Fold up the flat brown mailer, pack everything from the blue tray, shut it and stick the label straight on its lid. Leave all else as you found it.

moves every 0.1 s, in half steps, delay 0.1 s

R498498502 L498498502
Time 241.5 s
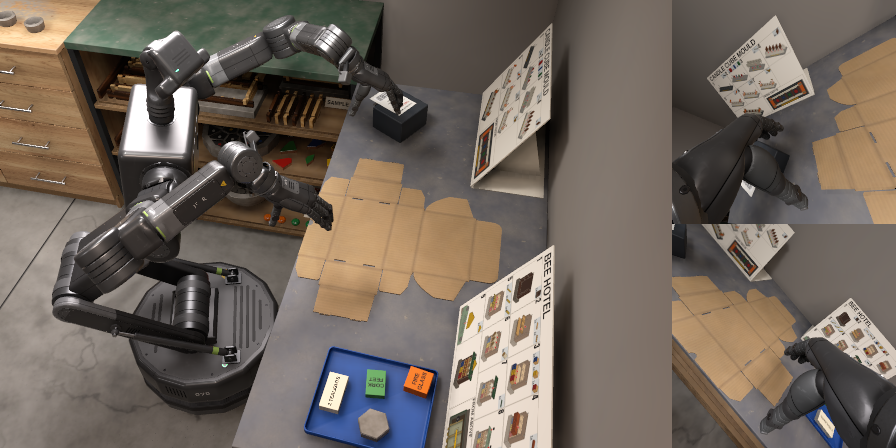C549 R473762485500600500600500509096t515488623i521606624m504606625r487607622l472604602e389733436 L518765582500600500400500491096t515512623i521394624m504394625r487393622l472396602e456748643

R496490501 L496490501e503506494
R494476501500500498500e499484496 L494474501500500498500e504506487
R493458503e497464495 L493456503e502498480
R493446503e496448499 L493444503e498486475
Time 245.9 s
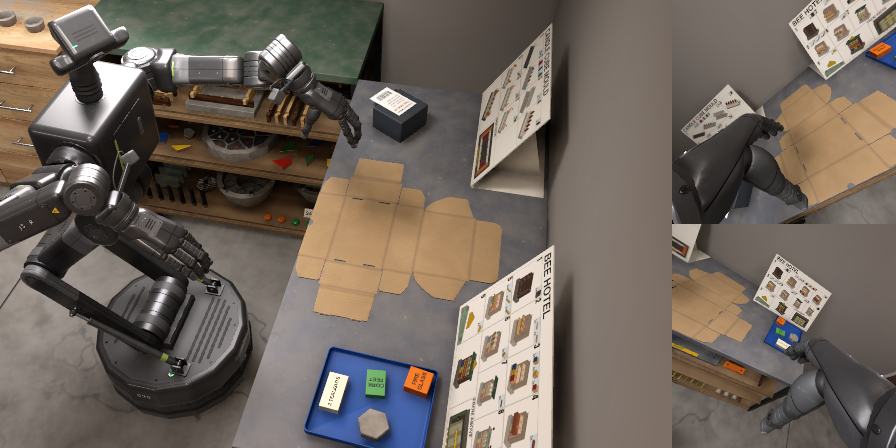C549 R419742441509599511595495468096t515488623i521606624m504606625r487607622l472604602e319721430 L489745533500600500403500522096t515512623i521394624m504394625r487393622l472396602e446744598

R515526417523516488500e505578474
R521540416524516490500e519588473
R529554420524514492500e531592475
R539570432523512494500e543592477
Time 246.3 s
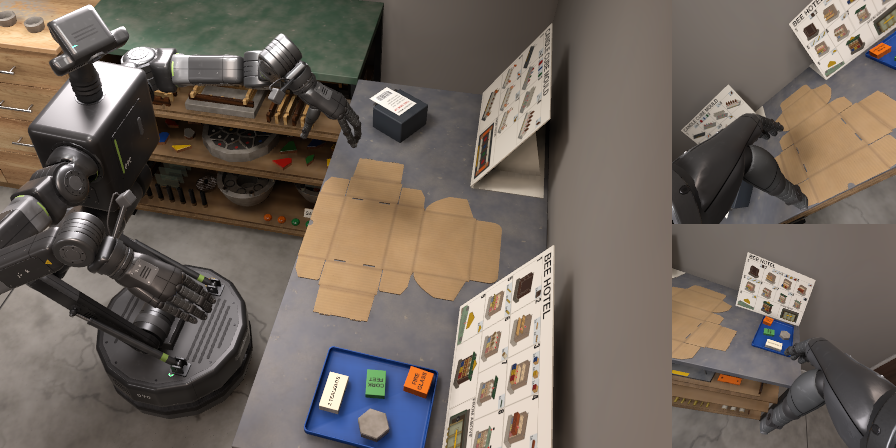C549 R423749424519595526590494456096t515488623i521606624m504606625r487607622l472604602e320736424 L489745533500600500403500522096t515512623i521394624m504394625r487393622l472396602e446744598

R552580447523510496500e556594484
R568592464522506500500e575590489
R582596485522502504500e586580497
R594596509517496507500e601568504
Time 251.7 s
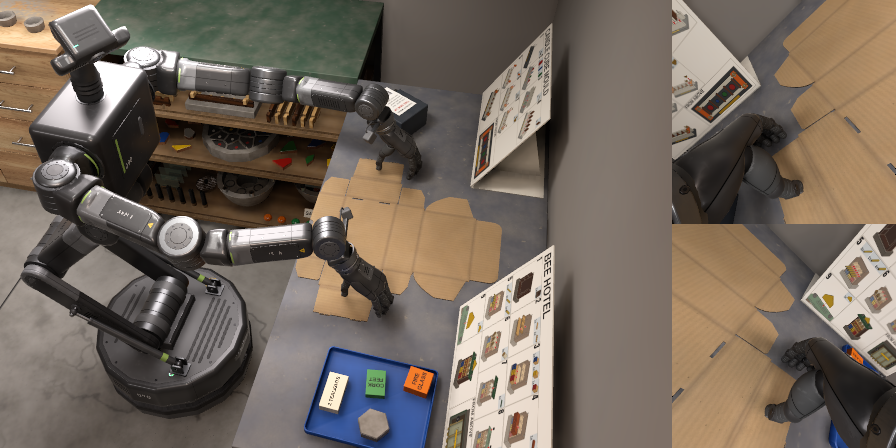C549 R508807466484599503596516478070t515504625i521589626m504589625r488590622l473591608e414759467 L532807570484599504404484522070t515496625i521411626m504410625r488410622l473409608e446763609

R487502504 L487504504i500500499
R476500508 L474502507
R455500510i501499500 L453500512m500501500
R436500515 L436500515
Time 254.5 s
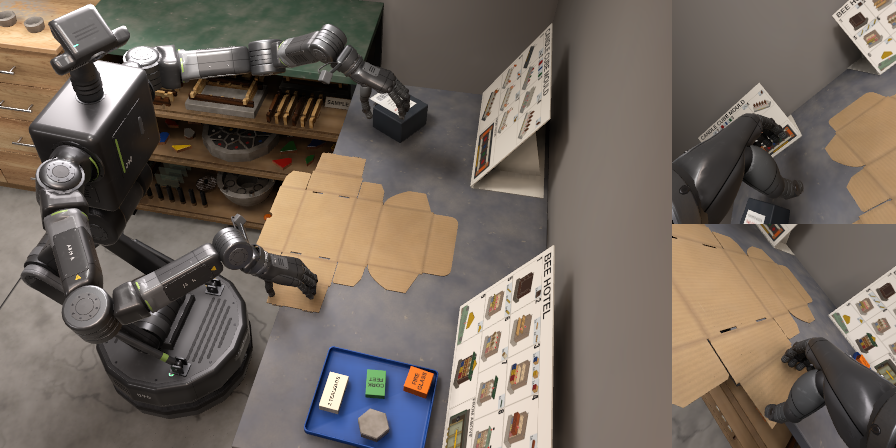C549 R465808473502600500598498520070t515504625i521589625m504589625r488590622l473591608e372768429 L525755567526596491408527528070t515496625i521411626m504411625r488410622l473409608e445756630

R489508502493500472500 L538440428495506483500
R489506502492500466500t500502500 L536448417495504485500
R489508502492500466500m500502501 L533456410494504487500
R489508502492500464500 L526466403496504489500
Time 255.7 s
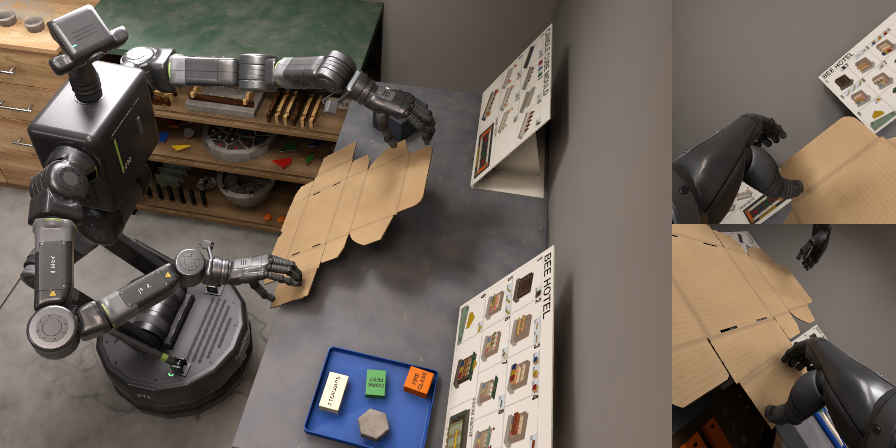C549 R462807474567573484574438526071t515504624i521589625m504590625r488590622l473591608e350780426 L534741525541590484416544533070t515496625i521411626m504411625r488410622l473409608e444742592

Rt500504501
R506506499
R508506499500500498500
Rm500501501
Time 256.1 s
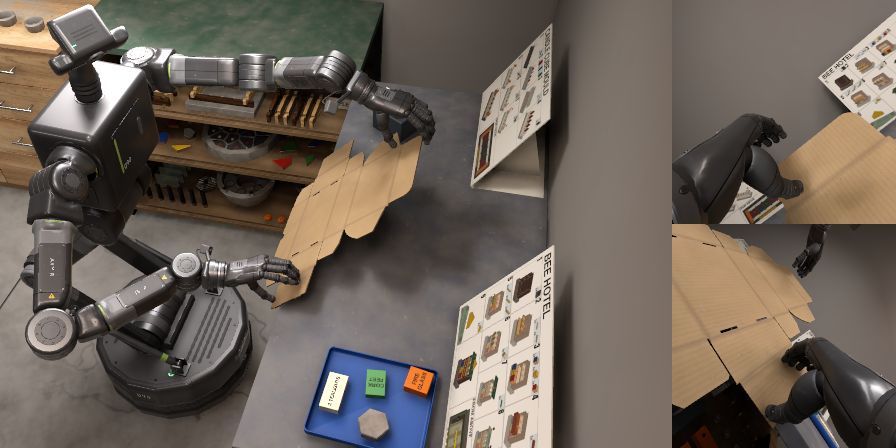C549 R461807474571569484570434527070t514504624i521589625m504590625r488590622l473591608e348783427 L534741525541590484417544533070t515496625i521411626m504411625r488410622l473409608e444741591

hold
Rm500501501
hold
Rt502504500m500501500 L504502503
L506502503
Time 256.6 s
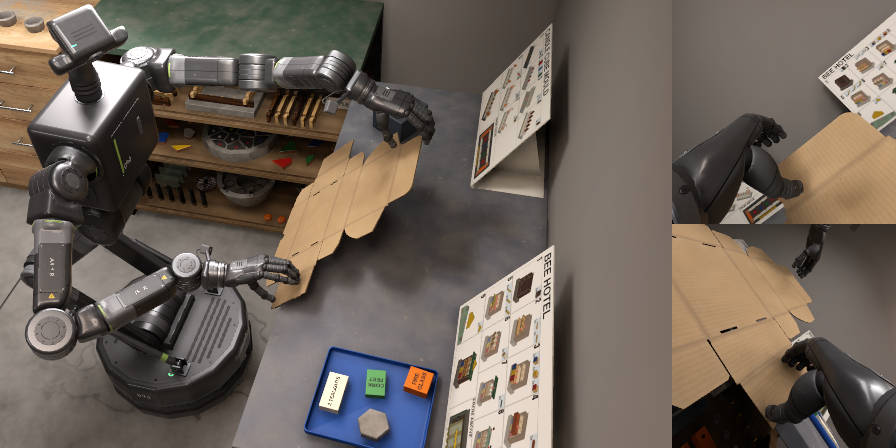C549 R461807474571568484570434527070t514504624i521589625m504590625r488590622l473591608e348783427 L534741525541590484417544533070t515496625i521411626m504411625r488410622l473409608e444742591

hold
Rm500500501
Rt502504501
Rm501500501
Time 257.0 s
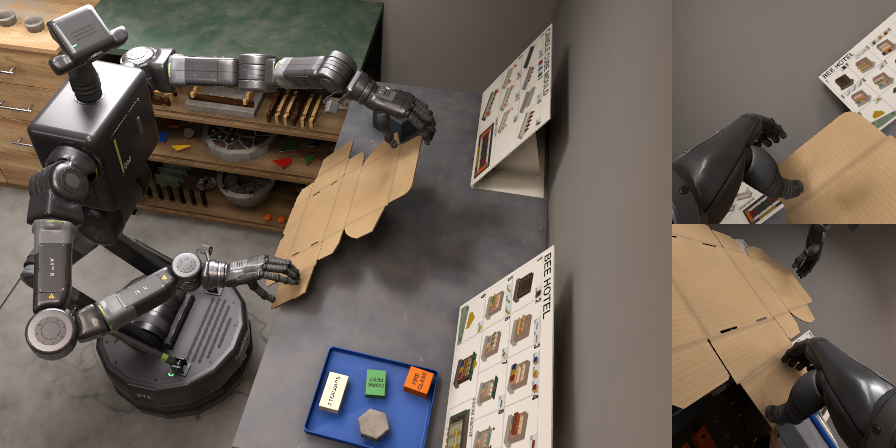C549 R461807474571568484570434527070t514504624i521589625m504590625r488590622l473591608e348783427 L535741525541590484416544533070t515496625i521411626m504411625r488410622l473409608e444741591

L502512502501500504500
Rt503504501 L502534502502500509500
L504552501502500511500
Rt503505500 L506558503504500511500
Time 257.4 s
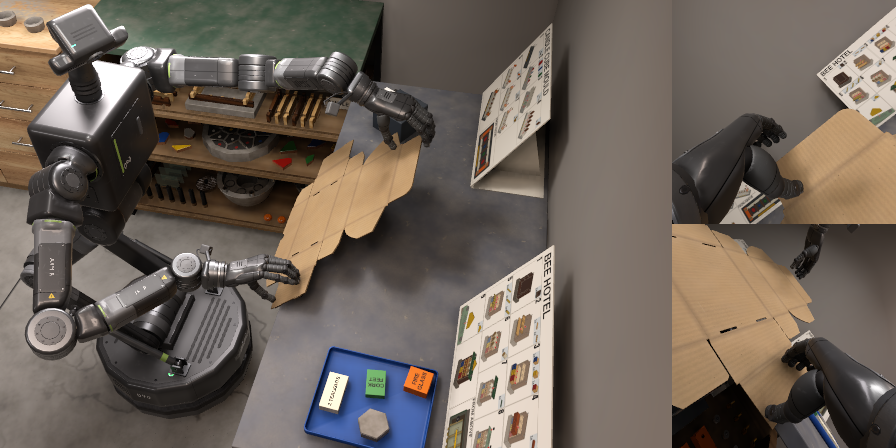C549 R461807474571568484570434527070t515504625i521589625m504589625r488590622l473591608e348783427 L534744525539591485415542533070t515496625i521411626m504411625r488410622l473409608e444742591

R511506498501500506500t502502500 L493540505504500511500
R515506497504500521500t501505500i500497500m500499500 L472506509502500509500
R517506497508500532500t501510500i500495500m500497499 L461484513503500507500e508498532
R519508495510502534500t500508500i500496500m500498500 L459482513503500507500
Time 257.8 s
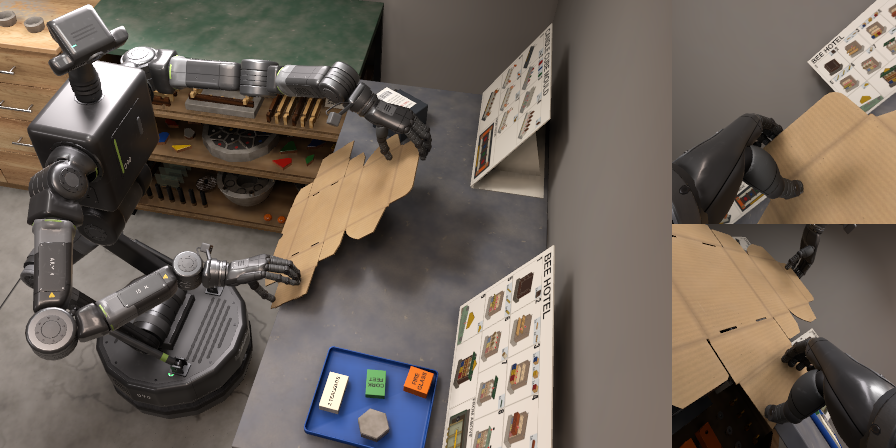C549 R462807474564575485576440526070t515503624i521588625m505589625r488590622l473591608e351779426 L530751526532594487413534534071t515496625i520409625m504411625r488410622l473409608e445746594

R517510495510502536500t501506500i500499500 L468490508502500509500i501502500
R518514493509502538500 L483504503502500509500i501503500
R516516493509502538500t501503500i500501500m499500500 L498514500502500509500
R516518493507502538500t502502500 L505520497503500507500
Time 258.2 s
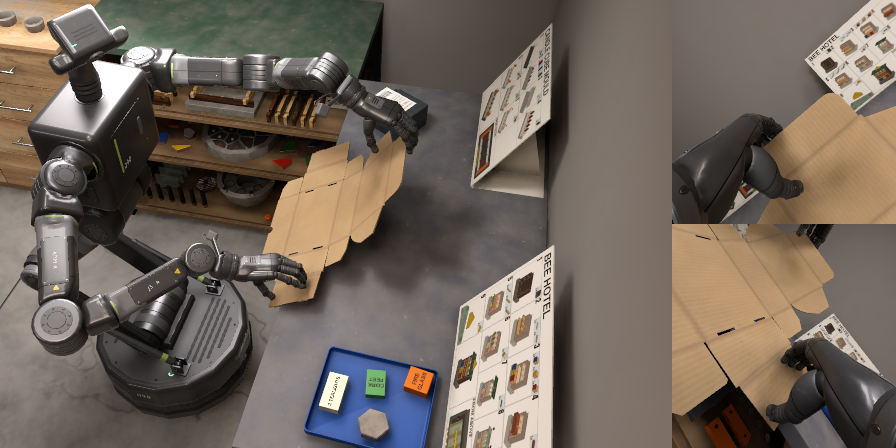C549 R463807474546588490587457523067t513505624i521586625m505588625r488590622l473591608e357774425 L525749528528595489411530534071t515496625i521409625m504411625r488410622l473409608e445745597

R513518494507502538500 L506522499503500507500i501504500
R511520494509502538500e543482510 L504524499503502507500
R511522494509502540500t502501501i499502501e546484513 L502524500503502507500
R509524496507502540500e546490515 L498524500503500507500i500503501
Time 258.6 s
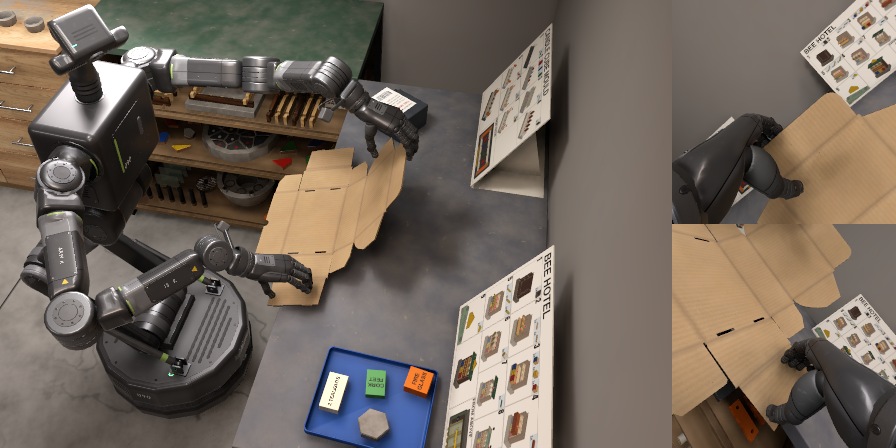C549 R464808473523597496595479522068t513505624i522586625m504588624r488590622l473591608e365769426 L525754528523597491410525535070t515496625i521410625m504411625r488410622l473409608e445746595

R505524497504502531500m500501501e536496513 L477510504504496509500i500503501
Ri499503500 L439480509504492513500
L408462516504490511500
L394464521502492509500i500504500
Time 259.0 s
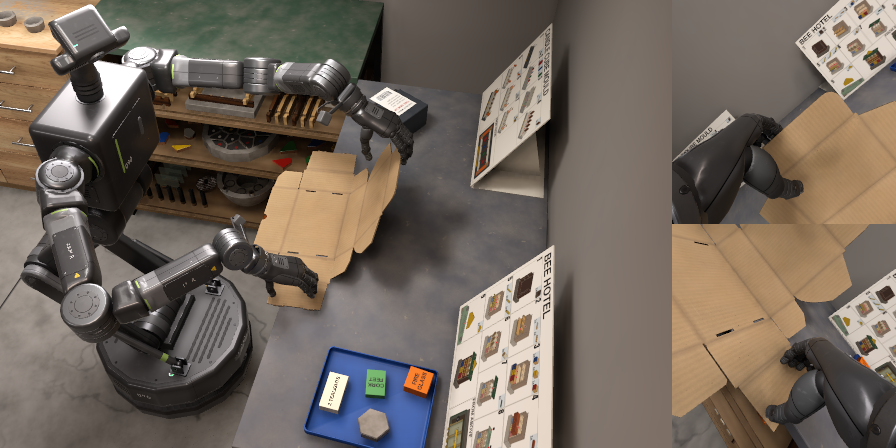C549 R466808473503600500598497521068t514504624i522586626m504589625r488590622l473591608e372766428 L517754529516599494407517532070t515496625i521410625m504411625r488410622l473409608e446747598

R496522497500502502500 L390476523i500504500
L392486525
R496522499 L393496527502500502500e503518541
L391502529e502510543
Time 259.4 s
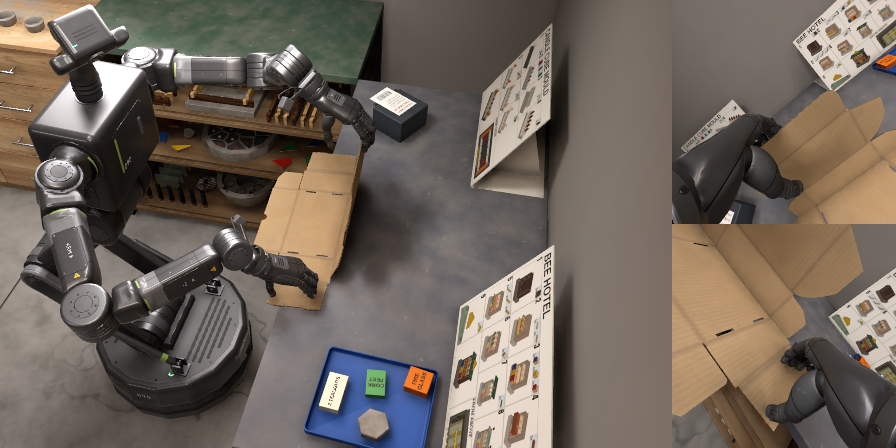C549 R465808473503600500598497521068t514505624i521587626m504590625r488590622l473591608e372766428 L497750533514599495406515529069t515496625i521412625m504411625r488410622l473409608e447750605

L393510527e501496551
L393522527i500501500e498478555
L398530526e495468560
L400542526e492464555
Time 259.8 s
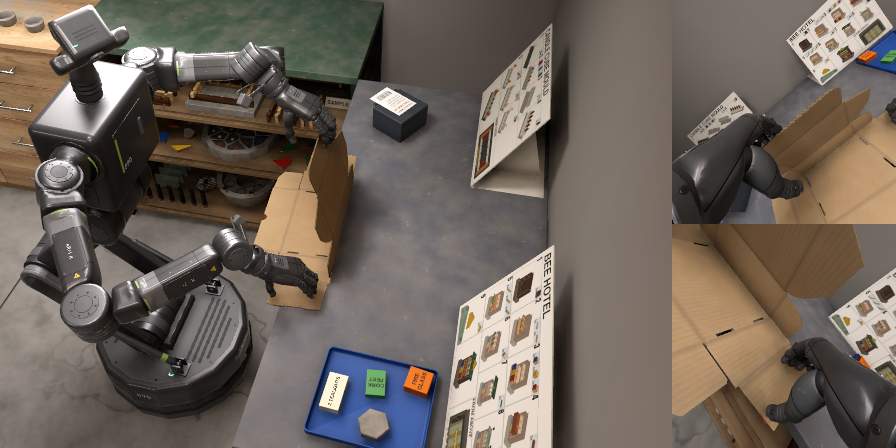C549 R465808473503600500598497521068t514505624i521587626m504590625r488590622l473591608e372766428 L475752538514599495406515529069t515496625i521412625m504411625r488410622l473409608e447750615

L406552523e491464549
L409560522i500500501e488458541
Ri500501500 L415570521e490462535
L423574519e490468519
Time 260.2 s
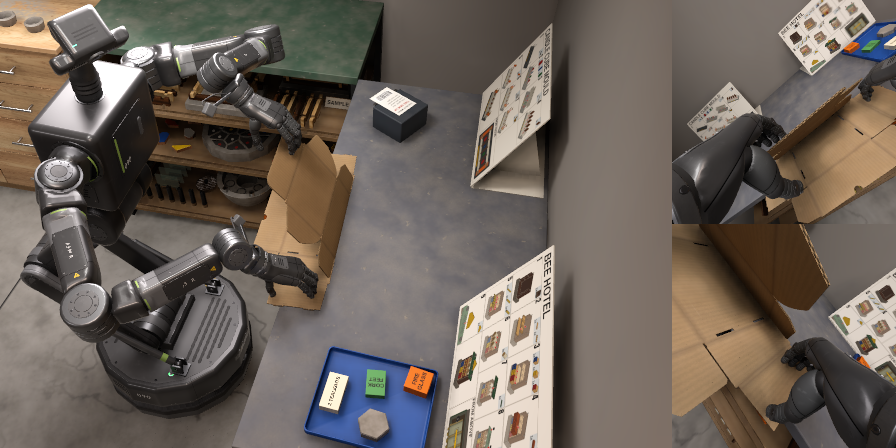C549 R465808473503600500598497521068t513505624i521587626m504590625r488590622l473591608e372766428 L454763543514599495406515529070t515496625i521412625m504411625r488410622l473409608e445742626

Rt502501500 L443562514e495482505
L474530507
Li499501499
hold
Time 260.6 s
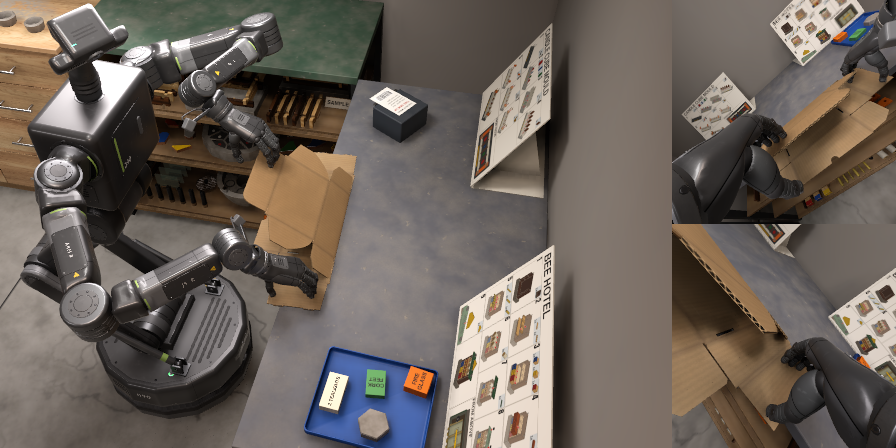C549 R465808473503600500598497521068t514505624i521587626m504590625r488590622l473591608e372766428 L442775546514599495405515529070t515496625i521410626m504411625r488410622l473409608e444738628

hold
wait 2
Rt501500500
Ri500502499 L500498498
L498498498
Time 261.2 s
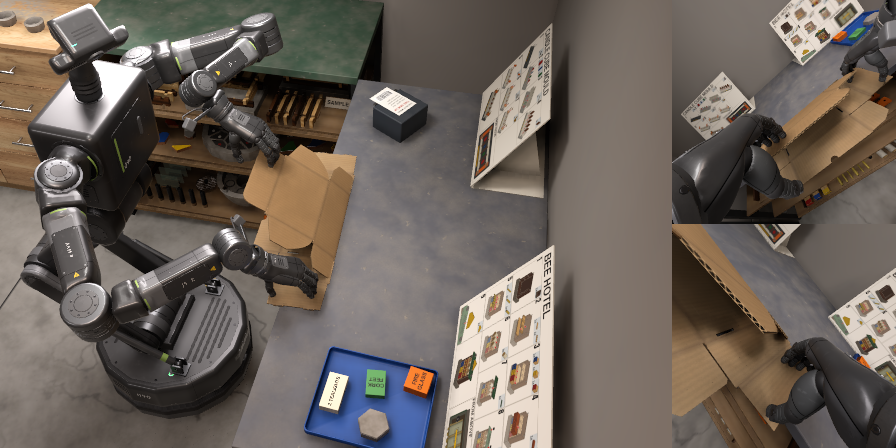C549 R465808473503600500598497521069t513505624i521587626m504590625r488590622l473591608e372766428 L442774546513599496405514529070t515496625i521411625m504411625r488410622l473409608e444738628

Ri500502500
Li501501500
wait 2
L530470493
L557440486i500502501
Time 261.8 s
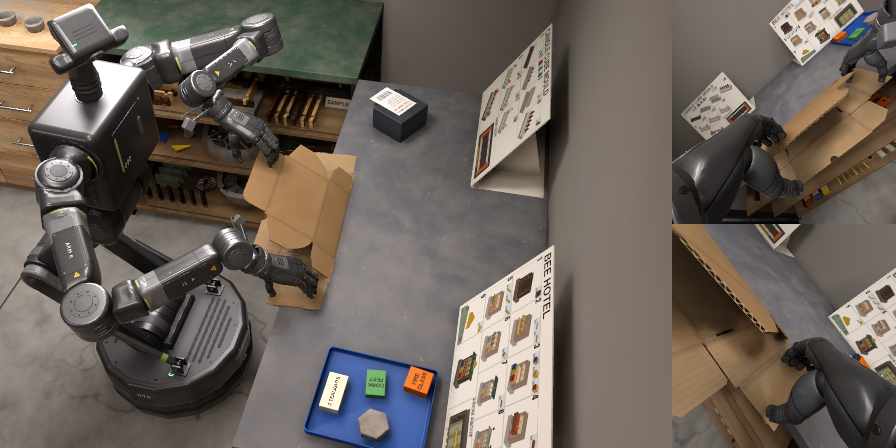C549 R465809473503600500598497521070t513504624i521589625m504590625r488590622l473591608e372766429 L442774546513599496405514529070t515496625i521411625m504411625r488410622l473409608e444737628

L574428483
L579434482
L583440481
L585448481
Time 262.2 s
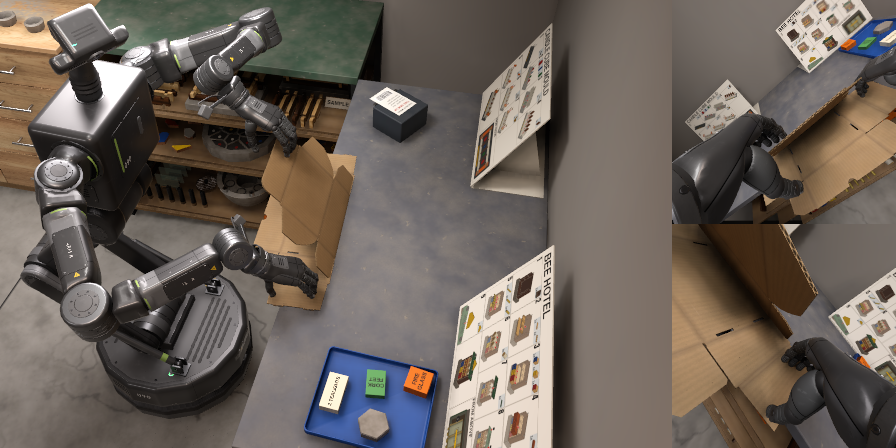C549 R465809473503600500598497521070t513504624i521589626m504590625r488590622l473591608e372766429 L458760542513599496405514529069t515496625i521412626m504411625r488410622l473409608e443732627

L591456478i500499499e500484480
L593464478e501486474
L595474479e503496470
L598482477e505498462
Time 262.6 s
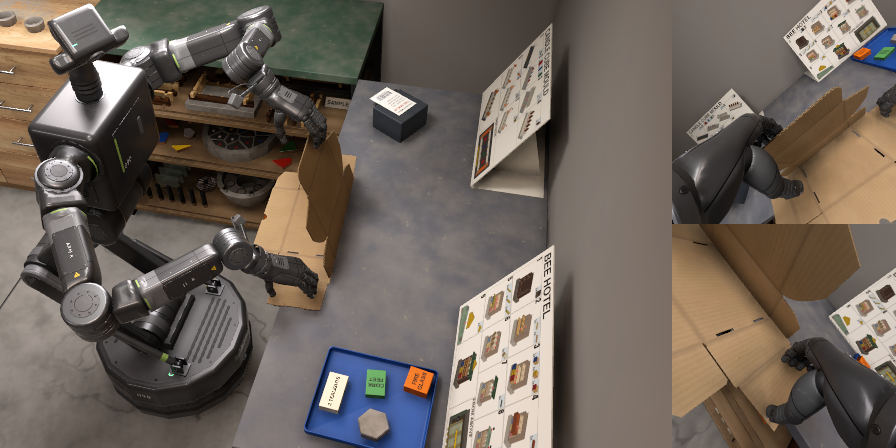C549 R465809473503600500598497521070t513504624i521589626m504590625r488590622l473591608e373766429 L474752539513599496405513529070t515496625i521411625m504411625r488410622l473409608e443730624

L600490476
L600498478
L600506478
L593504478
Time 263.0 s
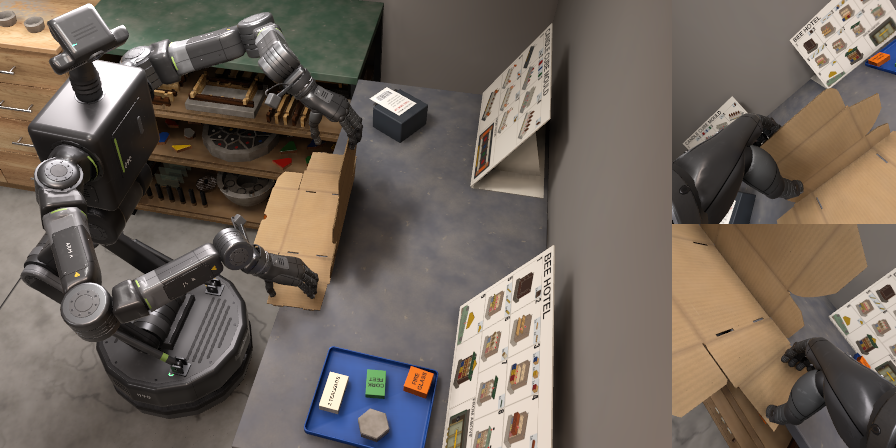C549 R465809473503600500598497521070t513504624i521589626m504590625r488590622l473591608e373766429 L495749534512599496405513529070t515496625i521411625m504411625r488410622l473409608e444730615

L562484485
L528460493
L505442497
L500446500
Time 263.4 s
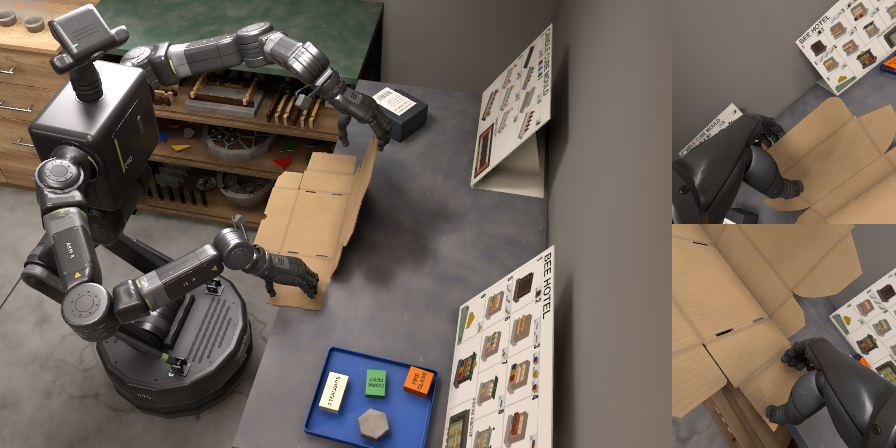C549 R466809473503600500598498521070t514504624i521589626m504589625r488590622l473591608e373766429 L509746531513599496405513529070t515496625i521411625m504411625r488410622l473409608e444729605

L498466500
L500486500
hold
hold
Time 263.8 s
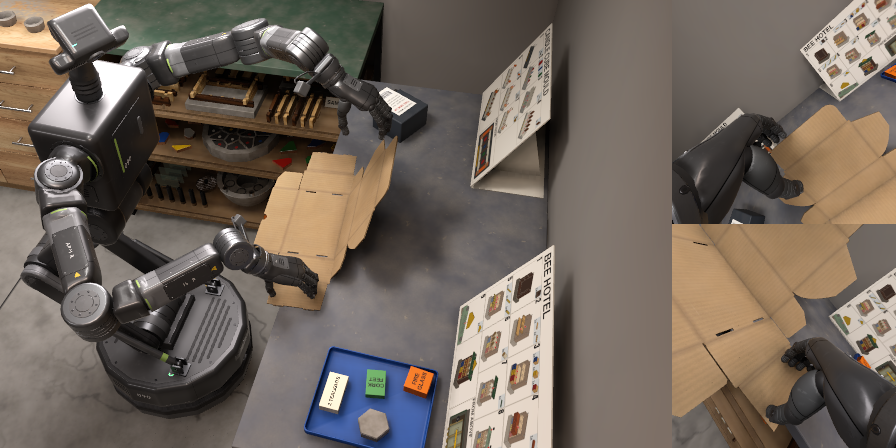C549 R466809473503600500598497521070t514504624i521589626m504590625r488590622l473591608e373766429 L509739530513599496405514529070t515496625i521411625m504411625r488410622l473409608e442726602

R494494499 L464518506502516502500t500499499i500503500m500503500r500503500l500502501e504508543
R492470501500502500500t501505501i500498500m500497501r500497500l500495501 L429536509503530505500t500498500m500501500
R476460510503508486500t501509500i500492500m500491500r500492500l500490501 L414544517503536505500t500488500i500508500m500504500
R453464522503514472500t501512500i500489500m500488500r500488500l500487500 L414542517501538504500t500498500i500502500m500501500
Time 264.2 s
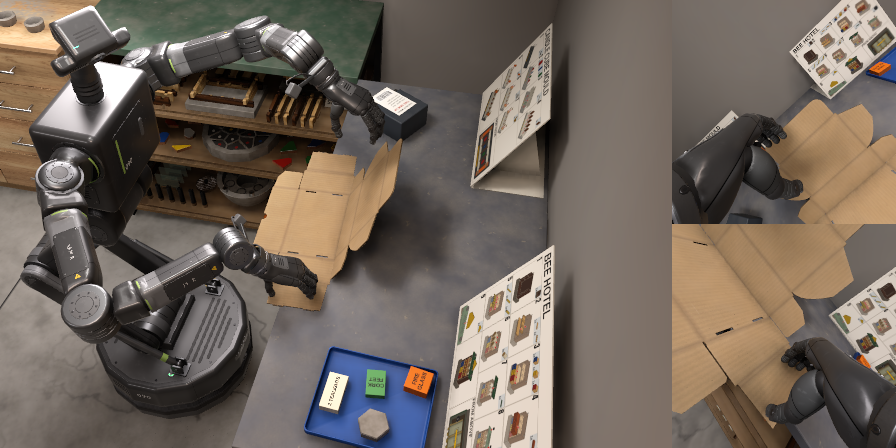C549 R465807473502600500598498521068t514506624i521589626m504589625r488590622l473590609e373766428 L503743531511599496409512539067t515495624i521413625m504412625r488412622l473410609e443728609

R438478527502518466500t500511500i500489500m500488500r500488500l500489500 L432544514501540504500i500499500m500501500
R439482532504518466500t500510500i500488500m500488500r500488500l500491500 L455546510503540505500
R446490537504516468500t500503500i500497500m500499500r500494500l500497500 L480548507503538505500
R451496548501516470500t501516497i499491499m500496499r500494500l500497500 L495552507503538505500
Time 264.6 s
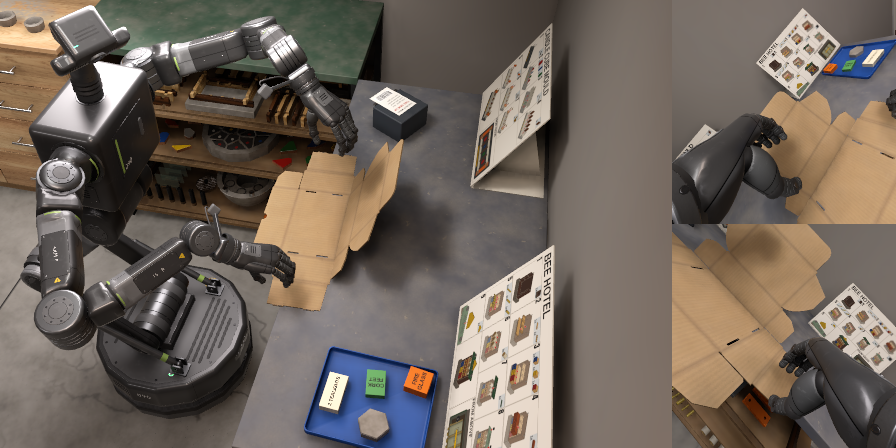C549 R455801478524597501597476509041t515519624i521576626m504575626r488576622l473575609e360766424 L488752533508600495423510563063t515492624i521414625m504414625r488413622l473411609e445736621

R456502563500516467500t500501500i500496500m500497500 L499552508502538502500
R459506578498518467500i500499500m500498500 L497548508502538502500
R462512587498518467500t500508499i500494499m500496500e548578537 L497546508502538500500e500530510
R465514591498518467500t500500501i500499500m500498500 L497548506502538500500
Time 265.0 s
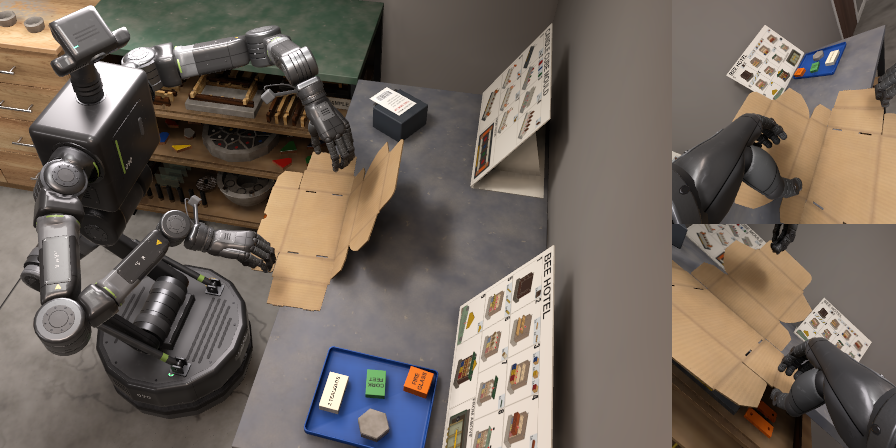C549 R446801490545589497589455498030t515525624i521569625m504571625r488570622l473573609e358774426 L488763534504600495443506582064t515492624i521414625m504414625r488413622l473411609e446744624

R470516596498516469500t501507499i500495499m500497499 L497548506502536500500
R473520603497514471500t500495501i500503501m499500500 L497550506502538502500
R483520605496508475500m500501500e561596603 L499546506502538502500
R493524606497504481500e558578606 L497548506502538500500
